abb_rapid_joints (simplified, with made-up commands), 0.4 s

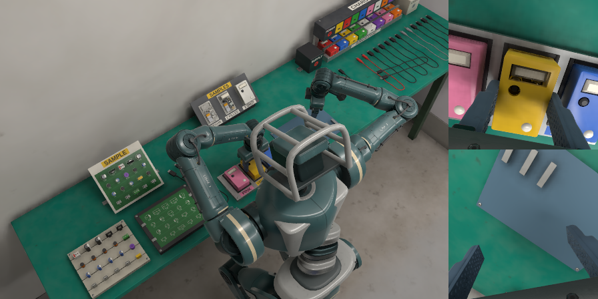R joints 123 90 -102 129 89 -102 -8, 341 -393 131, 21 -14 -97, -68 69 -25, 96. L joints 120 -2 -112 105 -64 63 94, 318 -70 48, 0 0 -100, -1 -100 0, 53. Torso joints 263. Base. Camera -417 558 1474, 49 -33 -81, -60 -80 -3
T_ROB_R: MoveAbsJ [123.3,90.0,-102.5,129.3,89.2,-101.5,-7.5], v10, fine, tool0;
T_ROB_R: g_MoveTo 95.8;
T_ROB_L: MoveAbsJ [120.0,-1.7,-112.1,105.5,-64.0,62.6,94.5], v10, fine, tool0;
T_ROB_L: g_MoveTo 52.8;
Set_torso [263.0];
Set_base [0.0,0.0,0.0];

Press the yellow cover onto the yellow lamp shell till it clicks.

T_ROB_L: MoveAbsJ [119.6,-2.0,-112.6,105.6,-64.6,62.0,94.8], v20, fine, tool0;
T_ROB_L: g_MoveTo 43.0;
Set_base [-0.2,0.0,0.0];
